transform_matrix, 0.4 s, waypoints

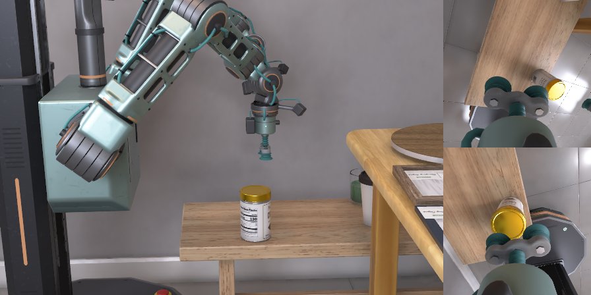R 452 61 678, 0 0 -100, 0 -100 0, 40. L 470 333 723, 14 -32 -94, 14 -93 33, 40. Camera 324 -1628 1182, 1 96 -27, 100 -2 -2
right matrix: 1.000 -0.001 0.000 0.452 -0.001 -1.000 -0.005 0.061 0.000 0.005 -1.000 0.678; gripper: 0.040
left matrix: 0.980 0.140 0.140 0.470 0.178 -0.932 -0.315 0.333 0.086 0.334 -0.939 0.723; gripper: 0.040

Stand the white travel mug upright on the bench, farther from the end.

right matrix: 1.000 -0.001 0.000 0.430 -0.001 -1.000 -0.001 0.085 0.000 0.001 -1.000 0.623
left matrix: 0.924 0.210 0.319 0.531 0.364 -0.742 -0.563 0.302 0.119 0.636 -0.762 0.677
